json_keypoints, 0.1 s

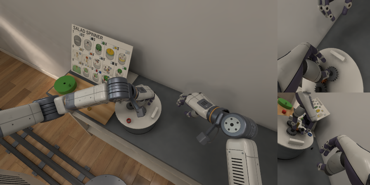R 576 -207 200, 18 30 -94, 47 81 35, 27, tips 15 26 124, 24 68 126, 6 68 125, -9 40 66, -21 39 60. L 533 -50 158, 0 -1 -100, -90 43 0, 11, tips 14 -29 123, 16 -66 125, 6 -43 74, -10 -40 66, -21 -39 60. Base. Camera 241 -194 753, 47 29 -83, 49 -87 -2
{"right": {"points": [555.2, -242.5, 312.2, 565.4, -225.6, 191.5, 587.3, -187.8, 207.7], "thumb": [14.7, 26.0, 124.4], "index": [23.9, 67.7, 125.5], "middle": [6.3, 67.5, 125.3], "ring": [-9.5, 40.1, 65.6], "little": [-21.2, 38.8, 59.6]}, "left": {"points": [533.5, -49.3, 277.9, 518.9, -43.8, 157.9, 547.1, -57.1, 158.0], "thumb": [14.3, -28.8, 123.2], "index": [15.5, -66.5, 125.1], "middle": [5.8, -43.5, 74.3], "ring": [-9.7, -39.9, 65.9], "little": [-20.9, -39.4, 59.7]}, "base": [0.0, 0.0, 0.000]}

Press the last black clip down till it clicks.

{"right": {"points": [559.0, -243.1, 310.4, 568.9, -226.0, 189.8, 590.7, -188.5, 205.8], "thumb": [14.9, 25.4, 124.4], "index": [23.9, 67.9, 125.6], "middle": [6.3, 67.9, 125.6], "ring": [-9.5, 40.2, 65.7], "little": [-21.0, 38.8, 59.6]}, "left": {"points": [535.2, -48.5, 275.0, 520.0, -42.1, 155.0, 549.2, -55.7, 154.9], "thumb": [14.5, -27.7, 124.2], "index": [15.0, -66.9, 125.4], "middle": [5.7, -43.7, 74.5], "ring": [-9.7, -39.8, 66.0], "little": [-21.4, -39.3, 59.3]}, "base": [0.0, -0.1, 0.000]}
